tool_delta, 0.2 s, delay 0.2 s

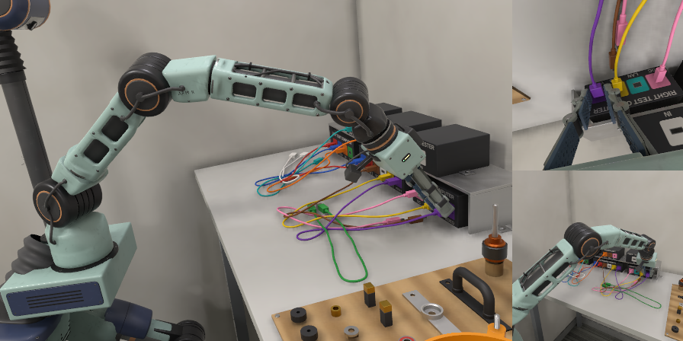R 297 393 843, 57 81 14, -24 0 97, 25. Base. Camera 444, -4 32 95, 99 14 0

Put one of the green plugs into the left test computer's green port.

R504507438495500492500 B500500500
